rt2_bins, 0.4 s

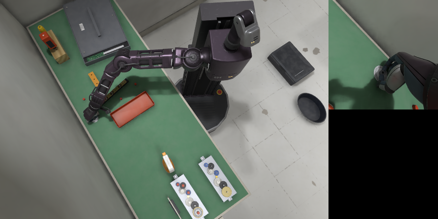R 228 -706 848, 0 0 -100, 58 -81 0, 4, tips 15 27 90, 16 49 91, 5 37 58, -8 34 52, -18 33 47. Base. Camera 558 -317 2234, -25 1 -97, 6 100 0

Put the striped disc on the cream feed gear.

0 130 136 148 128 128 134 254 128 128 128 128 128 128 128 128 127 128 129 127 128 128 127 128 128 128
